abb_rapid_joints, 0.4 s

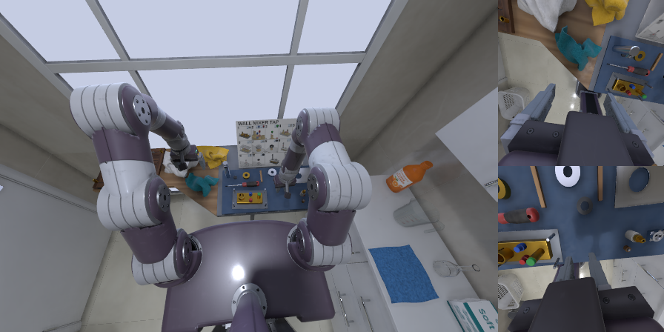R joints 3 30 47 100 3 3 -9, 358 -203 130, 1 0 -100, 6 -100 0, 30. L joints 4 30 5 113 0 31 -5, 430 215 289, -1 0 -100, 0 -100 0, 94. Torso joints 927. Base. Camera 12 -6 919, 53 -5 -84, -9 -100 0
T_ROB_R: MoveAbsJ [2.8,29.8,46.5,99.9,2.7,2.9,-8.9], vmax, fine, tool0;
T_ROB_R: g_MoveTo 29.9;
T_ROB_L: MoveAbsJ [4.3,30.2,5.4,113.2,0.4,31.4,-4.6], vmax, fine, tool0;
T_ROB_L: g_MoveTo 94.0;
Set_torso [927.4];
Set_base [0.0,0.0,0.0];

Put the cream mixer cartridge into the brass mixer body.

T_ROB_R: MoveAbsJ [21.8,33.5,44.8,93.8,-0.6,7.1,-28.5], vmax, fine, tool0;
T_ROB_L: MoveAbsJ [4.3,30.3,5.0,113.5,0.3,31.3,-4.5], vmax, fine, tool0;
